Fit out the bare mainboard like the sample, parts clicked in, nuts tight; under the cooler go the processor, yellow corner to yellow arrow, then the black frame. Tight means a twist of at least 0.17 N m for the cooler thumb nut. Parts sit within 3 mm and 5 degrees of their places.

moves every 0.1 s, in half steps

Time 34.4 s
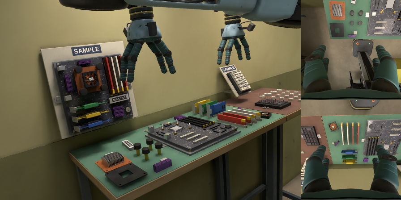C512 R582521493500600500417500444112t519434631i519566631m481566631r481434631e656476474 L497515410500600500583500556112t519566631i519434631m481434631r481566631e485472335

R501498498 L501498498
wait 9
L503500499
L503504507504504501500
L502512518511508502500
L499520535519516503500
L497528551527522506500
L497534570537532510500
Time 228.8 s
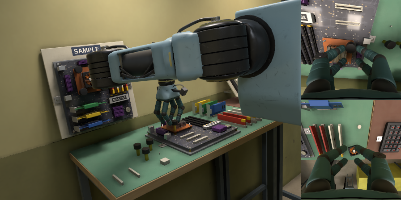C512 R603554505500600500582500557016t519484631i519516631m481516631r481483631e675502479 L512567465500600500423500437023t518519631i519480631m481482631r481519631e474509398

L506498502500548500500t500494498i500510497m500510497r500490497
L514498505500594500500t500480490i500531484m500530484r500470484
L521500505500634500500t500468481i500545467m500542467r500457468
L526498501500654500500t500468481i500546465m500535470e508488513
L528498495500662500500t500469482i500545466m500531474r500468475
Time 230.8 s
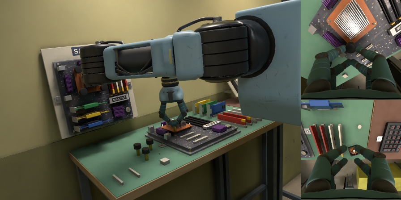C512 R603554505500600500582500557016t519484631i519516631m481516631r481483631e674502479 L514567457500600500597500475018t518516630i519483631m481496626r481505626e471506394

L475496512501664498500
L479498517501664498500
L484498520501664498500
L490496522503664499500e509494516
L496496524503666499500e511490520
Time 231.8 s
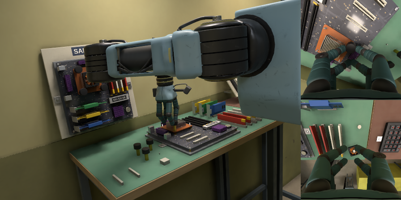C512 R603554505500600500582500557016t519484631i519516631m481516631r481483631e675502479 L510567463500600500459500409017t518516630i519483631m481496626r481505626e473505397

hold
Li500542470m500528478r500472479
Lt500485494i500524489m500516491r500484491
L499496497500496500500t500499500i500499500m500500501r500499500
L500496493500470500500t500502500i500498500m500498500r500502500
L497498486500426500500t500504500i500496500m500496500r500504500
L498498479500382500500
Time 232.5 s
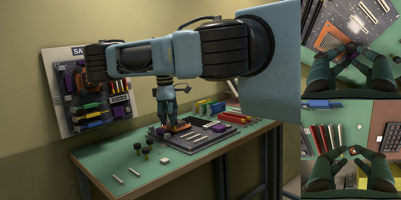C512 R603554505500600500582500557016t519484631i519516631m481516631r481483631e675502479 L510567463500600500479500402025t518520630i519480631m481492627r481509627e472505397

L501500474500354500500
L507500473500342500500
L511500474500336500500i500499500m500491502r500508502
L516500477500336500500i500499500m500489503r500510503e496500492
L519500479500334500500t501501500i500499500m500489503r500510503e500498500
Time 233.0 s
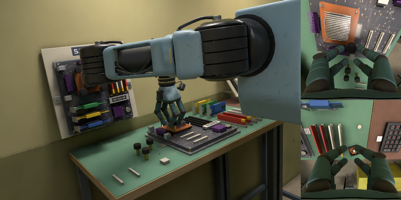C512 R603554505500600500582500557016t519484631i519516631m481516631r481483631e675502479 L512567458500600500576500435028t518521630i519478631m481484629r481516629e471506394

L523500484500334500500i500499500m500492502r500507502e502498504
L524500490501334498500t501501501r500505502e504500508
L526498498501334498500t500501501m500497501
L525498503501336498500
L523498509500336500500
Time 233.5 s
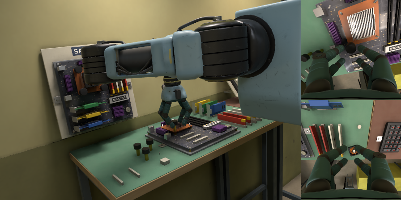C512 R603554505500600500582500557016t519484631i519516631m481516631r481483631e675502479 L517567457500600500591500540030t519523631i519477631m481478631r481522631e471506395

L520500514500336500500
L516500519500334500500
L512500521500334500500
L507498522500334500500
L501498523500336500500
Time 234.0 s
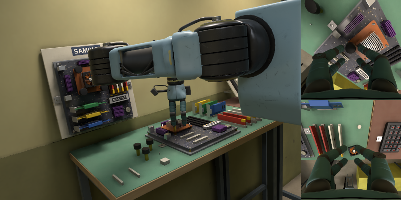C512 R603554505500600500582500557016t519484631i519516631m481516631r481483631e675502479 L520567462500600500503500600030t519523631i519477631m481477631r481523631e474507399

L494498523501336498500e510500514
L489500519501336498500
L483500517500334500500
L479500512500334500500
L477498508500334500500
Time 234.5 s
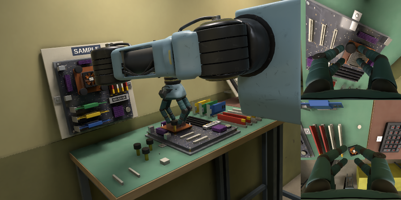C512 R603554505500600500582500557016t519484631i519516631m481516631r481483631e675502479 L517567466500600500411500546030t519523631i519477631m481477631r481523631e476508401

L473498503500336500500
L472498498500336500500
L474498492500336500500
L478500490500362500500
L487500491500410500500
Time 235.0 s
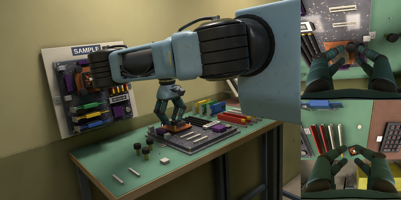C512 R603554505500600500582500557016t519484631i519516631m481516631r481483631e675502479 L512567465500600500417500445030t519523631i519477631m481477631r481523631e474509399

hold
L498498496500484500500
hold
hold
hold
L499500497500502500500t500495500i500505500m500505500r500495500
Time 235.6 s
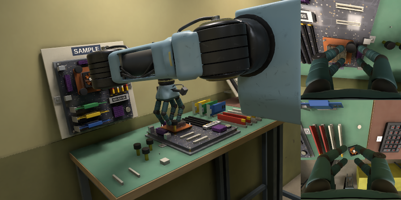C512 R603554505500600500582500557016t519484631i519516631m481516631r481483631e675502479 L512567465500600500424500435030t519523631i519477631m481477631r481523631e474509399

L501500498500506500500
Lt500494500i500505500r500495500
L501500498500512500500t500495500i500505500m500505500r500495500
L507500500500548500500t500492498i500510497m500510497r500490497e504492508
L514500505500594500500t500479490i500531484m500529485r500470484
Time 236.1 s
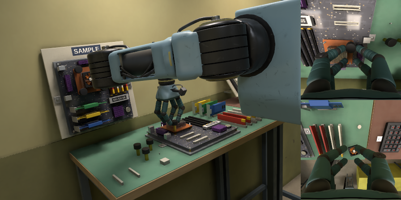C512 R603554505500600500582500557016t519484631i519516631m481516631r481483631e675502479 L512567466500600500416500446020t519518632i519482631m481487630r481512630e474509399

L521500505503632499500t500469481i500544468m500541470r500459469
L526498501503654499500t500473484i500540473m500529479r500471478
L527498497503662499500t500476488i500536478m500522485r500478485
L526496491500664500500t500477489i500535479m500521486r500479486
L523496484500664500500t500477488i500536478
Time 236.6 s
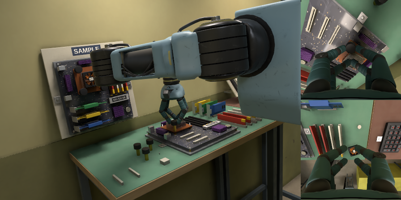C512 R603554505500600500582500557016t519484631i519516631m481516631r481483631e675502479 L517567466500600500411500545018t519516630i519483631m481495626r481505626e475508401

L519496479500664500500m500522485
L514498476502664501500
L509498472502666501500
L503496471502666501500t500476488r500477485
L498496472500666500500i500537477m500523484r500477484e490492486
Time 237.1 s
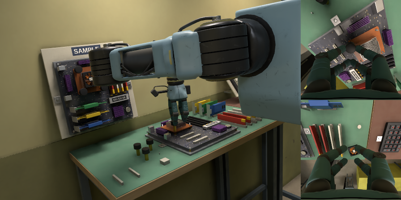C512 R603554505500600500582500557016t519484631i519516631m481516631r481483631e675502479 L520567461500600500502500600018t519517630i519483631m481495626r481505626e474508400

L492496473500664500500e488490482
L487496474500664500500e488488482
L482496478502664501500
L478498482502666501500
L475496487502666501500
